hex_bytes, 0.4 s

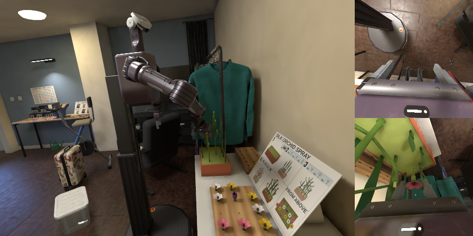R 156 415 1096, 33 82 47, -82 1 57, 47. L -203 404 1445, 0 100 0, 4 0 100, 110. Base. Camera 614, -2 24 97, 99 10 0

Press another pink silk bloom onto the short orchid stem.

8727E5854800800800AA88067F57FC800800800000800800800
